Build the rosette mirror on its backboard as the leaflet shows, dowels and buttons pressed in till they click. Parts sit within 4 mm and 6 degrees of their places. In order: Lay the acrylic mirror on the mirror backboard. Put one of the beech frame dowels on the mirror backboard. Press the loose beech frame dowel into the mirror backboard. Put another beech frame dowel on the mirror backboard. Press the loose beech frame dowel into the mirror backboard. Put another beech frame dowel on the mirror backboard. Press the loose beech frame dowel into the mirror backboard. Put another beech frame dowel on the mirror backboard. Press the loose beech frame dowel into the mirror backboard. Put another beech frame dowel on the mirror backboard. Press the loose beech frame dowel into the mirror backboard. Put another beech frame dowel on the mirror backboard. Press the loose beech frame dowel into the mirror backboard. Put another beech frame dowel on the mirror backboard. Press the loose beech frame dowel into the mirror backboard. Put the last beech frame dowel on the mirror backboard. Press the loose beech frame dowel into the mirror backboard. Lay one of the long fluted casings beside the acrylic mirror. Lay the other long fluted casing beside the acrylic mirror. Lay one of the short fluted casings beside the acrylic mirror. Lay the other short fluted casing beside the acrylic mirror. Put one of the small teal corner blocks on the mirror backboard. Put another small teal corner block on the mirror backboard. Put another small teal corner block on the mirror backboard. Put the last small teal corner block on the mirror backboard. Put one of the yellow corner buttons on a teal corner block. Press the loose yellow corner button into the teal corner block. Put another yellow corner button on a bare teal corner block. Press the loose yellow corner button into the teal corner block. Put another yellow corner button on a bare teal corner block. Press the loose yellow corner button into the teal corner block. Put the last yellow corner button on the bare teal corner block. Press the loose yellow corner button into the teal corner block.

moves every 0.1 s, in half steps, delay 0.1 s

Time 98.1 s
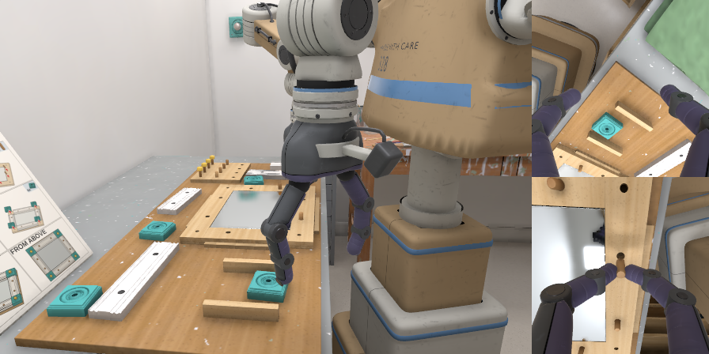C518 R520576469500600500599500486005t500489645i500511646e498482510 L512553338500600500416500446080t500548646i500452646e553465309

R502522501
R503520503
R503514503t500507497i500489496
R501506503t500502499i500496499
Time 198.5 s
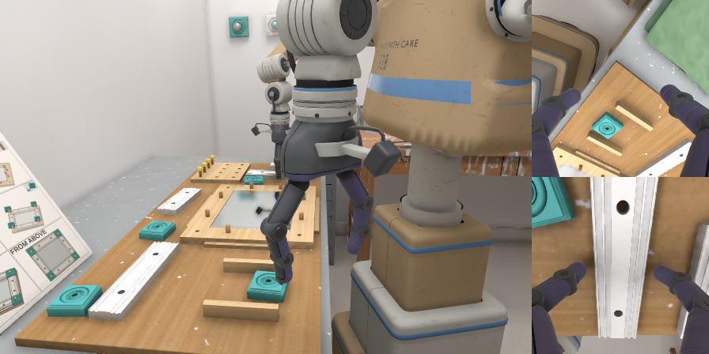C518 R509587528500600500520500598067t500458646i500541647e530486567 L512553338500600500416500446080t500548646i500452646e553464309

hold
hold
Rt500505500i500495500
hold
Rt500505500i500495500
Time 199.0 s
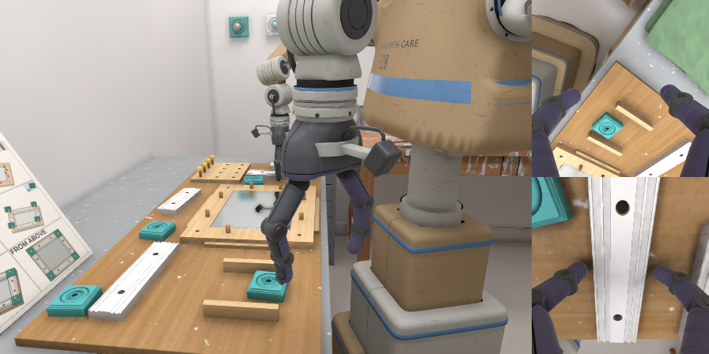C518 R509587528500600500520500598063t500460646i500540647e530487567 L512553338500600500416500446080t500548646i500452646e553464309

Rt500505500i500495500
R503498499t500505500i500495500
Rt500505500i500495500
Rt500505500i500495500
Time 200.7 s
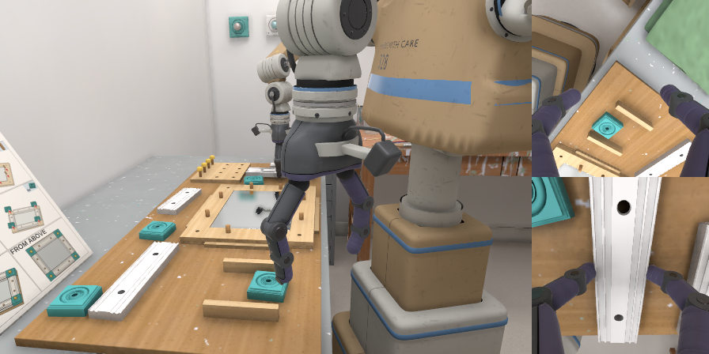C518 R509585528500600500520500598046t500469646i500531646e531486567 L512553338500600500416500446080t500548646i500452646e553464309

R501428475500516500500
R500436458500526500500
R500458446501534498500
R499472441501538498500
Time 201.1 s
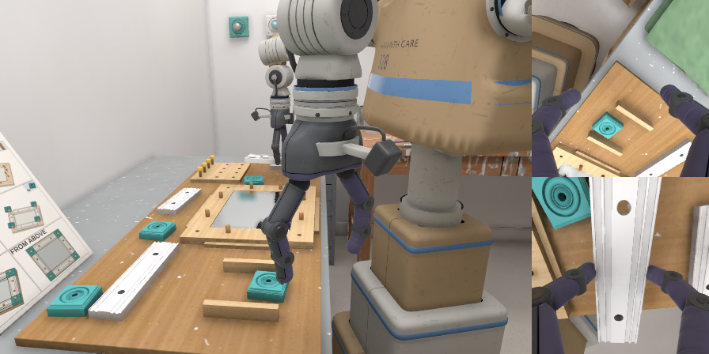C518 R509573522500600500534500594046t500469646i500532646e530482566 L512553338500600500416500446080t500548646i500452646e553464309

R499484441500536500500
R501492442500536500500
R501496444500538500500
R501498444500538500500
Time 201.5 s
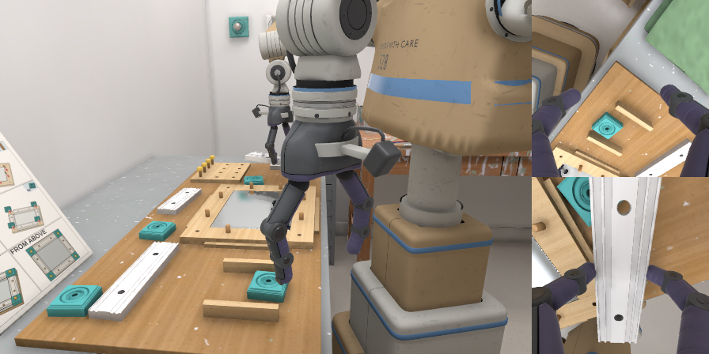C518 R508570509500600500559500581046t500469646i500532646e519479557 L512553338500600500416500446080t500548646i500452646e553464309

R501496444498536499500e461492444
R501496444498536499500
R501496442500538500500
R501498444500536500500e467486437
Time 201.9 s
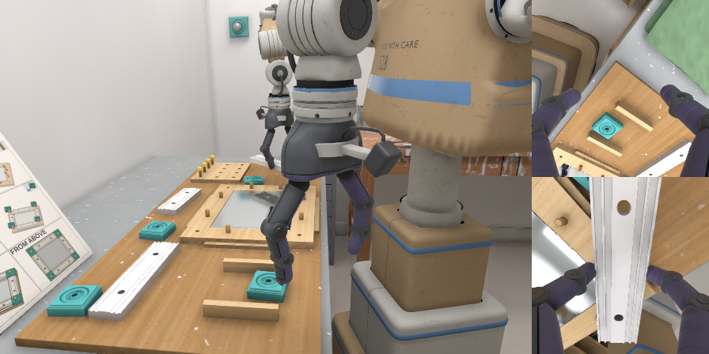C518 R508570494500600500581500558046t500469646i500532646e507478542 L512553338500600500416500446080t500548646i500452646e553465309

R501498444499536502500e471480432
R499496443499538502500
R501496444498538499500
R501498444498538499500
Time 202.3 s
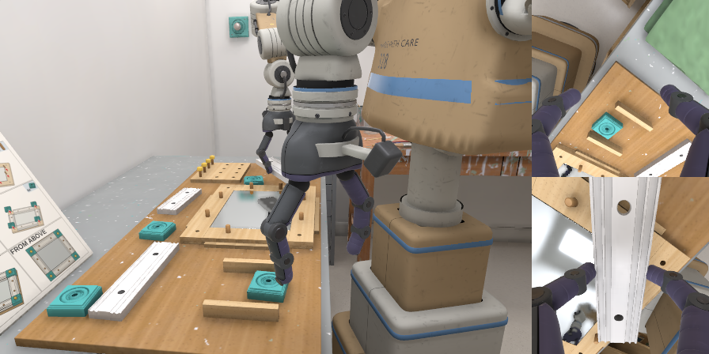C518 R507570482500600500595500533046t500469646i500532646e501476528 L512553338500600500416500446080t500548646i500452646e553464309

R501498444500536500500
R501500444500536500500
R501502444497538501500
R499506448497536501500
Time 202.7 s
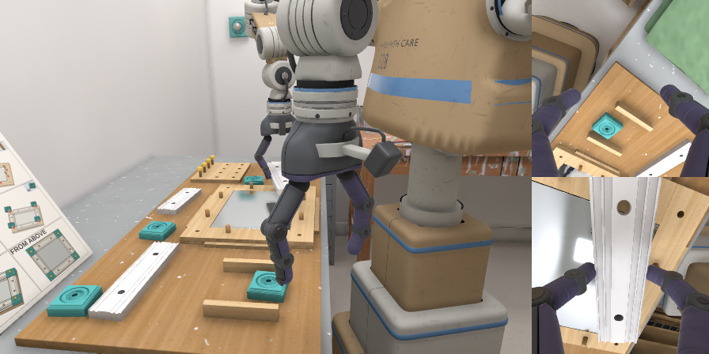C518 R507571469500600500600500505046t500469646i500532646e498477516 L512553338500600500416500446080t500548646i500452646e553464309

R500512452500532500500
R502518465500524500500
R500520479499514502500
R502512492499506502500
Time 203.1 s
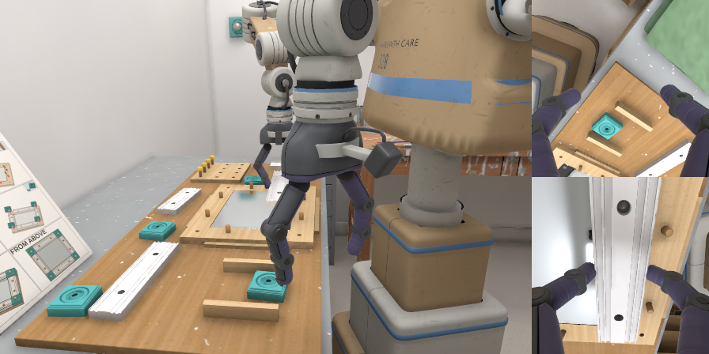C518 R506574461500600500599500487046t500469646i500532646e498480508 L512553338500600500416500446080t500548646i500452646e553464309

R502502501
hold
hold
hold
hold
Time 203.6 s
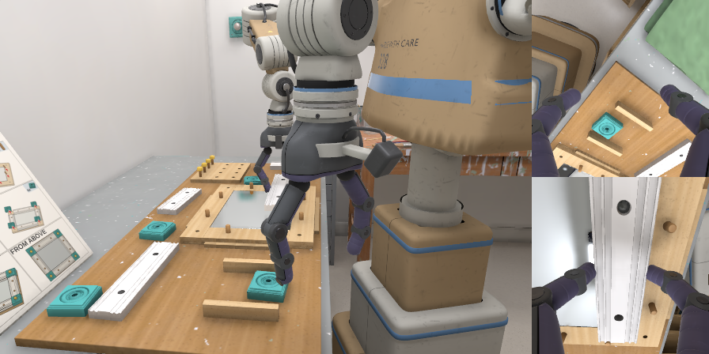C518 R506576460500600500599500486046t500469646i500532646e498482506 L512553338500600500416500446080t500548646i500452646e553464309

R501498504
hold
hold
R503496503
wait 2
R509498499
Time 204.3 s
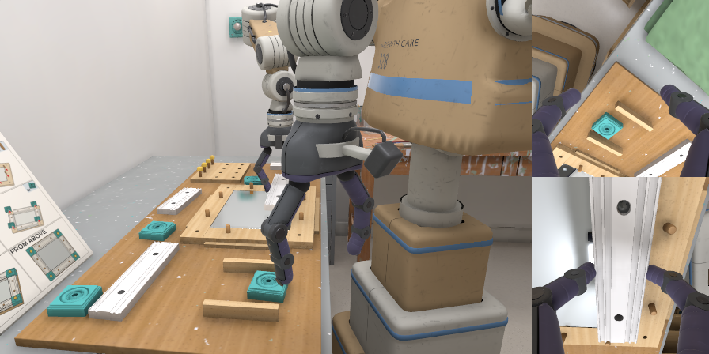C518 R506576461500600500599500486046t500469646i500532646e498482507 L512553338500600500416500446080t500548646i500452646e553464309

R517498493
R529498488
R539500483501502498500
R542500479e502498465
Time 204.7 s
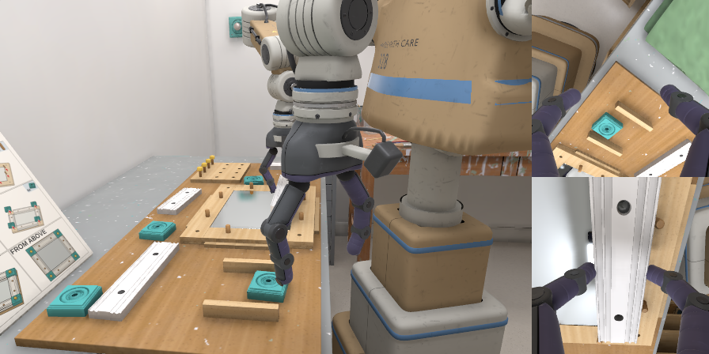C518 R511576458500600500599500486046t500469646i500532646e498482504 L512553338500600500416500446080t500548646i500452646e553464309

R539500481498500499500e502490465
R531504487e504492474
R519506493e501494482
R509506499
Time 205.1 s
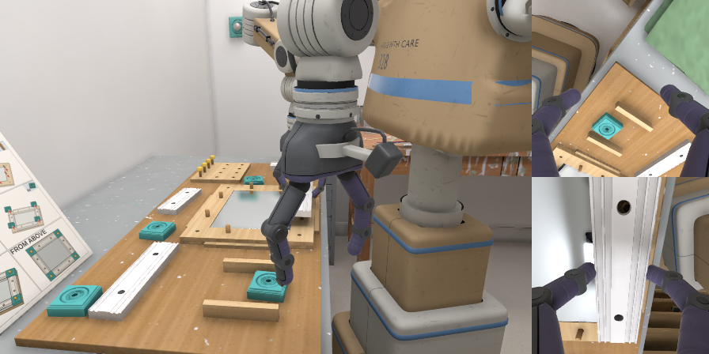C518 R518577454500600500599500485046t500469646i500532646e498482497 L512553338500600501416500446080t500548646i500452646e553464309

R504506501
R503510503
R501510503
R502512501
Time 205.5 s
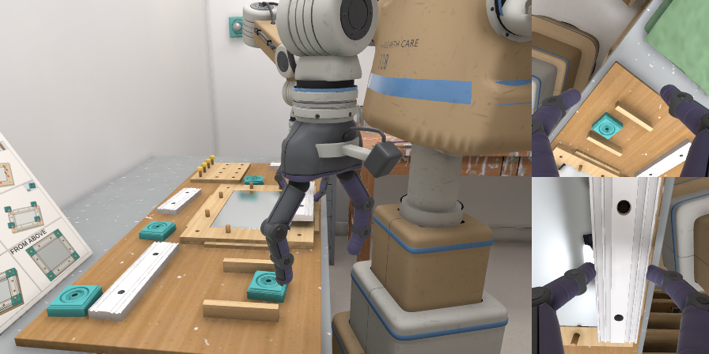C518 R518579454500600500599500485046t500469646i500532646e498482495 L512553338500600500416500446080t500548646i500452646e553464309

R503514503
R503512503
R501510503t500513497i500481496
R501506503t500504499i500493499
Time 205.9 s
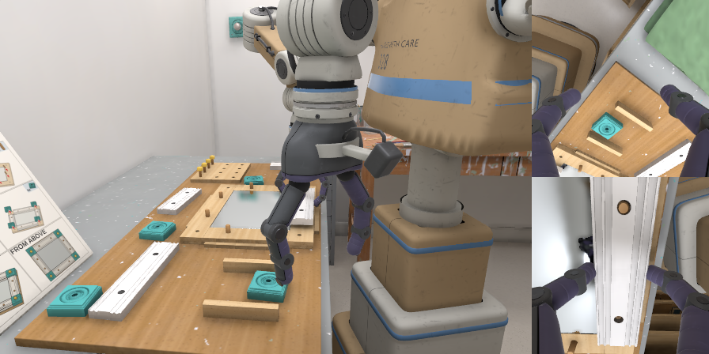C518 R518583454501600500599499485046t500469646i500532646e498486495 L512553338500600501416500446080t500548646i500452646e553464309

Rt500499500i500501500
Rt500497500i500503500
Rt500495500i500504500
hold
hold
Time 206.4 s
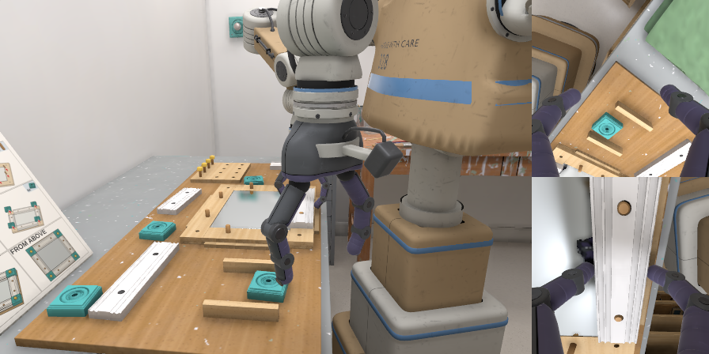C518 R518583454500600500599500485054t500465646i500535647e498486495 L512553338500600500416500446080t500548646i500452646e553464309

hold
hold
hold
R501480503
R501460504
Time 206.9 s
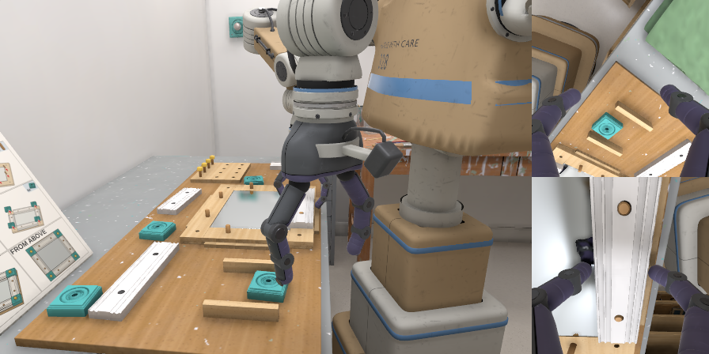C518 R518583454501600500599499485057t500463646i500536647e498486495 L512553338500600500416500446080t500548646i500452646e553464309

R492442519
R482430538
R468436561
R456450581
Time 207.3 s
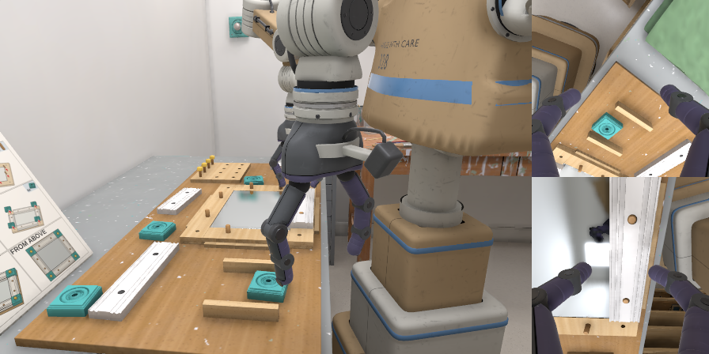C518 R515570459500600499599500485057t500463646i500536647e498477501 L512553338500600501416500446080t500548646i500452646e553464309

R449462589
R449470591e523474601
R449470591e530478593
R451470590502502501500e534482588
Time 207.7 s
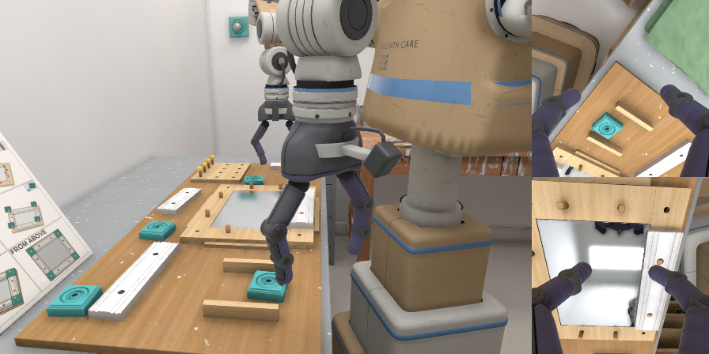C518 R503561481501600499599499485057t500463646i500536647e503468530 L512553338500600501416500446080t500548646i500452646e553465309

R449470591
R449472591
R452472588e538480554
R457474579e532476537
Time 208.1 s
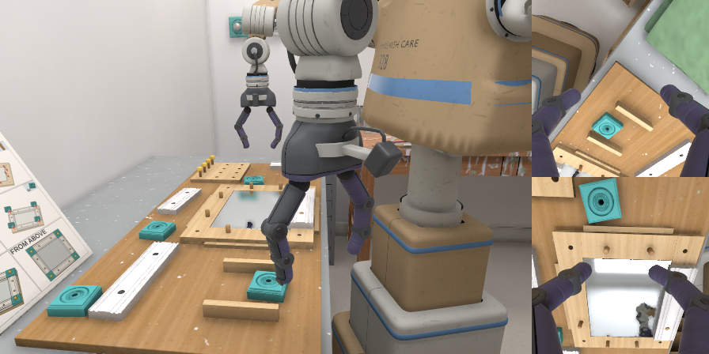C518 R492556501501600499599499485057t500463646i500536647e512465546 L512553338500600500416500446080t500548646i500452646e553465309

R467478561e522486524
R479484540
R490492518
R498496506
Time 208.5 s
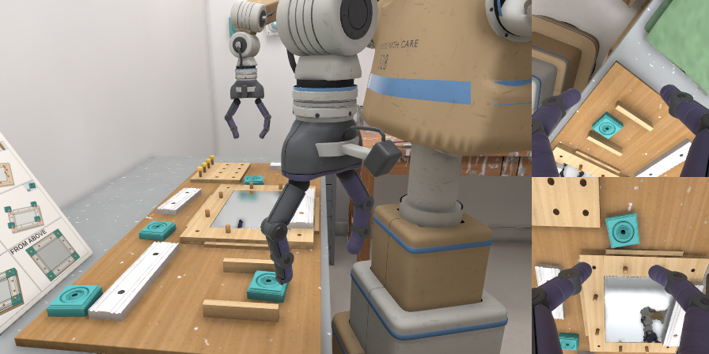C518 R486552511500600499599500485057t500463646i500536647e516463550 L512553338500600500416500446080t500548646i500452646e553465309

hold
hold
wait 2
R503498499
hold
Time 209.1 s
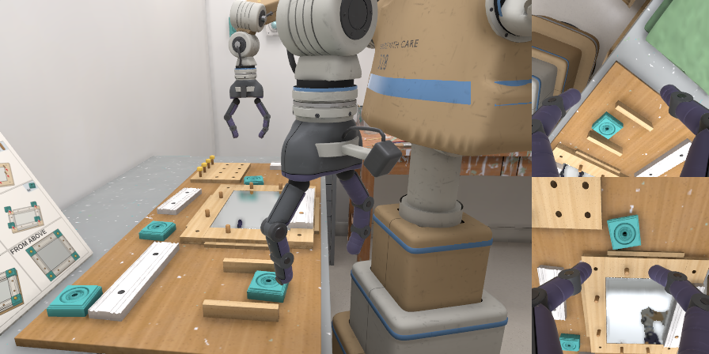C518 R486552511500600500599500485057t500463646i500536647e516463550 L512553338500600500416500446080t500548646i500452646e553465309

R503498499
hold
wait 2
B500500494
B500500483
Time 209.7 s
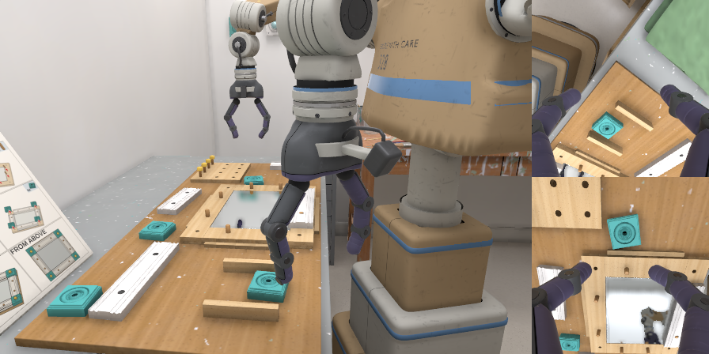C518 R486552511500600500599500484057t500463646i500536647e516463550 L512553338500600500416500446080t500548646i500452646e553465309

B500500471
B500500459
B500499449
B500499441
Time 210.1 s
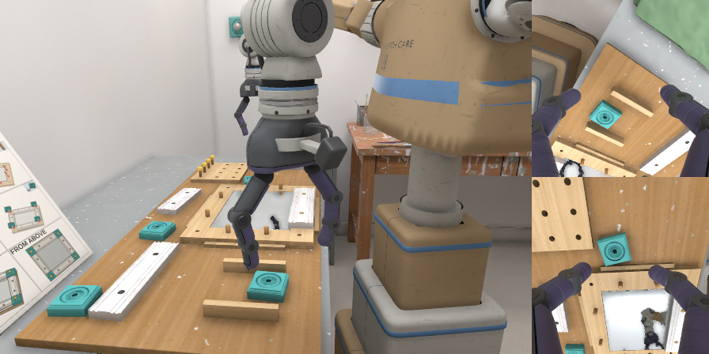C518 R494552520500600500597500474057t500463646i500536647e526463555 L502553346500600500411500455080t500548646i500452646e542465312

B500500433
B500500428
B500499426
B501499423
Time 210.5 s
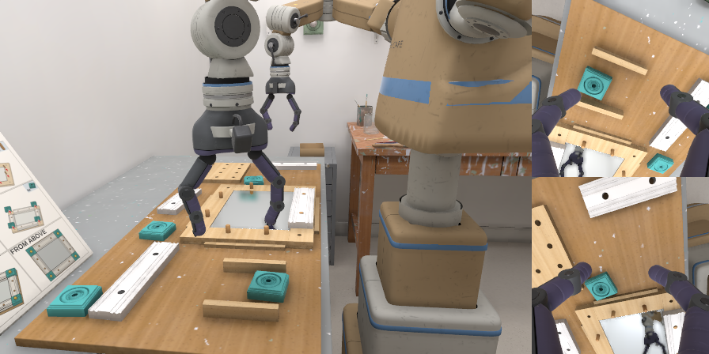C518 R513552538500600500589500455057t500463646i500536647e550463565 L485553366500600500403500475080t500548646i500452646e518464323

B501499426
B500499429
B500500434
B500500440
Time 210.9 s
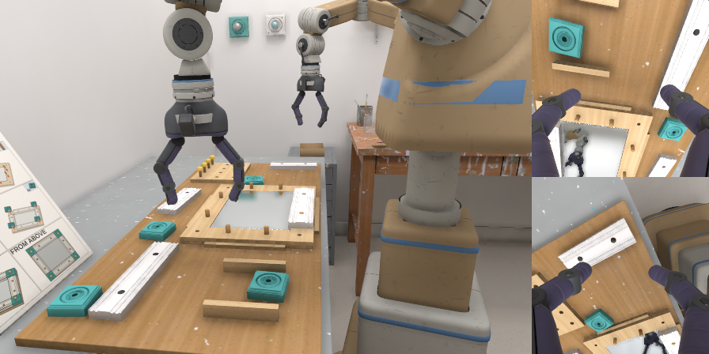C518 R537553553500600500577500436057t500463646i500536647e580463571 L471553391500600500400500497080t500548646i500452646e494464343

B500499447
B500499457
B500500469
B500500481
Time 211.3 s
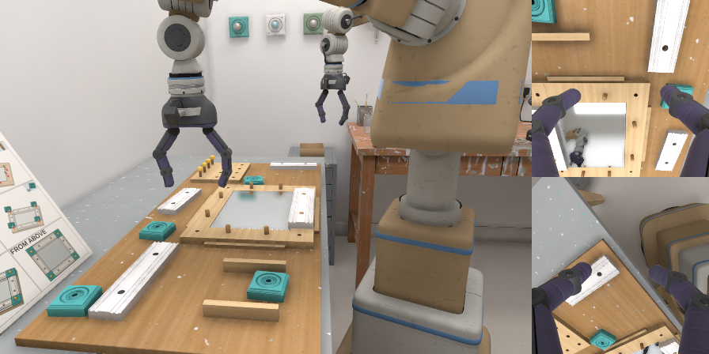C518 R556553559500600500566500425057t500463646i500536647e605463570 L466553410500600500401500513080t500548646i500452646e478464361

hold
hold
hold
hold
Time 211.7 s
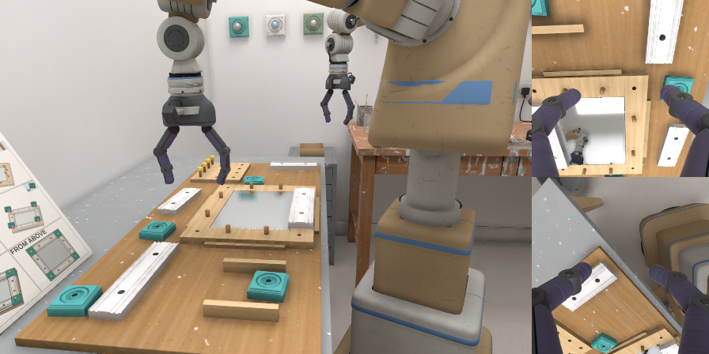C518 R557552559500600500565500424057t500463646i500536647e606463570 L465553412500600500401500514080t500548646i500452646e477465363

L501498498t500499500i500502500
L493506489t500495500i500506500
L482518478
L465530464500502500500
L452542452500504500500t500498500
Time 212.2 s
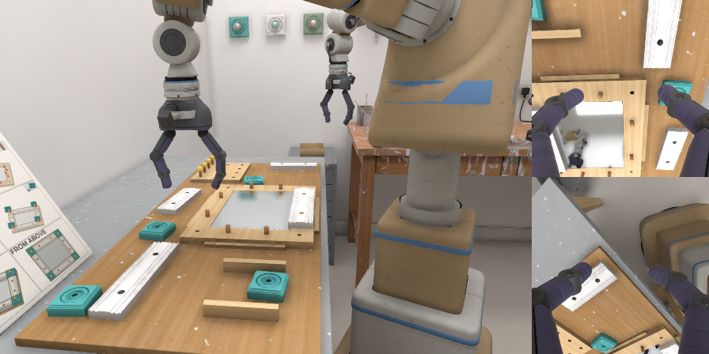C518 R557552560500600500565500424057t500463646i500536647e606463570 L463555409500600500401500514072t500545646i500456646e477466361

L444550443499504502500t500501500
L441554440t500499500i500502500
L444556443501502503500t500500499i500501500
L452552452501504503500t500499500i500502500
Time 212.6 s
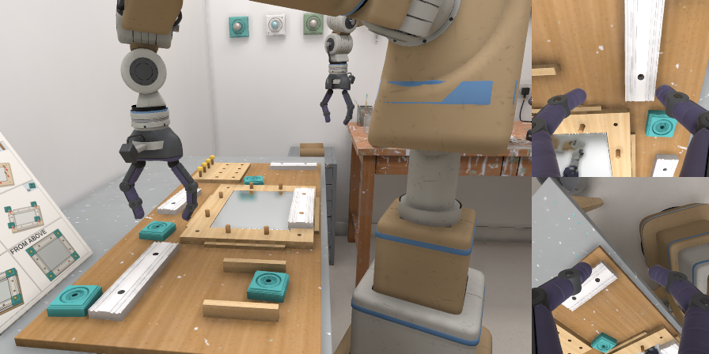C518 R557552559500600500565500424057t500463646i500536647e606463570 L451566398501600500401501516070t500544646i500458646e477473357

L467544465t500499500i500500501
L483532480e496530505
L494516494e497522503
L501504498499500502500
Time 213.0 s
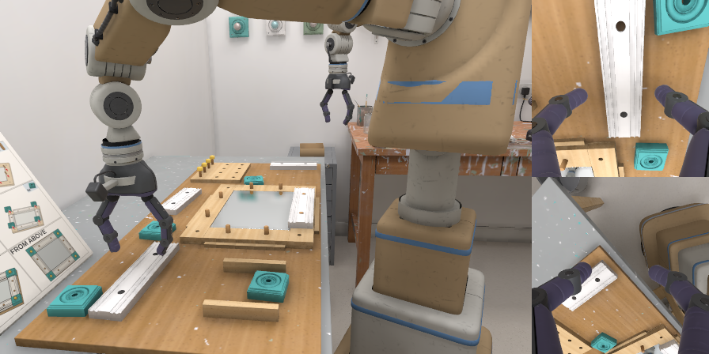C518 R557552559500600500565500424057t500463646i500536647e606463570 L443576390501600500402501518068t500543646i500458647e476479357

Li500500499
hold
hold
hold
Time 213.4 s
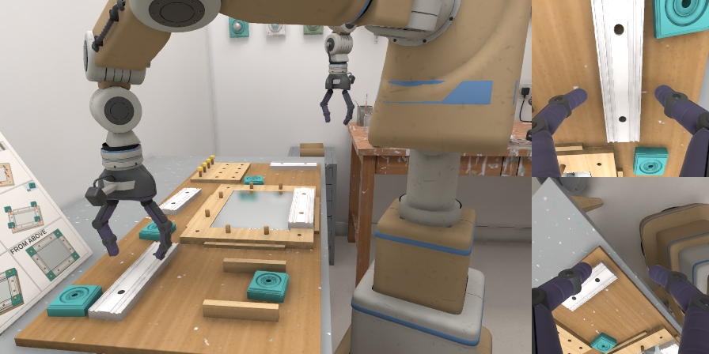C518 R557552559500600500565500424057t500463646i500536647e606463570 L442577390500600500402500518068t500543646i500458646e476480357

hold
L504496501
L503496503
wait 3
L502506501
